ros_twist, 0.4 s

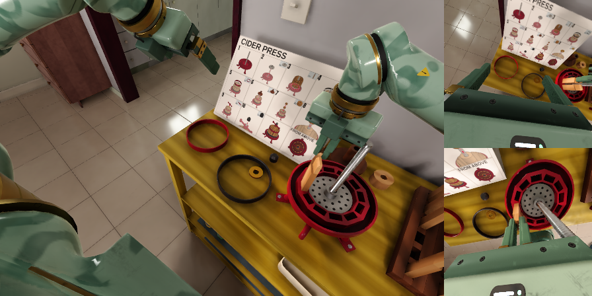R 518 24 980, 0 1 -100, -15 -99 -1, 7. L 456 329 1131, 63 0 -77, -1 -100 0, 110. Base. Camera 147 43 1331, 55 37 -75, 55 -83 0

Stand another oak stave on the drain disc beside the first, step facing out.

right_twist: {linear: {x: 0.000, y: -0.001, z: -0.009}, angular: {x: 0.00, y: 0.00, z: 0.00}}
right_gripper: {position: 0.000}
left_twist: {linear: {x: 0.000, y: 0.000, z: 0.000}, angular: {x: 0.00, y: 0.00, z: 0.00}}
left_gripper: {position: 0.110}
cmd_vel: {linear: {x: 0.000, y: 0.000}, angular: {z: 0.000}}
